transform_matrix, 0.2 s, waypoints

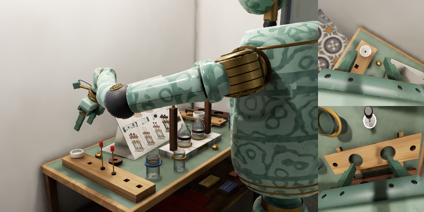R 567 -499 72, 0 0 -100, 100 -6 0, 84. L 691 195 165, 49 11 -86, 21 -98 0, 71. Base. Camera -215 984 564, 55 -79 -27, -82 -57 -2
right matrix: 0.056 0.998 -0.004 0.567 0.998 -0.056 0.000 -0.499 0.000 -0.004 -1.000 0.072; gripper: 0.084
left matrix: 0.844 0.210 0.494 0.691 0.180 -0.978 0.108 0.195 0.506 -0.002 -0.863 0.165; gripper: 0.071
base: 0.000 0.000 0.000

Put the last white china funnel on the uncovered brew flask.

right matrix: 0.073 0.997 0.002 0.567 0.997 -0.073 0.003 -0.499 0.003 0.002 -1.000 0.072
left matrix: 0.835 0.253 0.488 0.702 0.217 -0.968 0.130 0.209 0.505 -0.003 -0.863 0.121
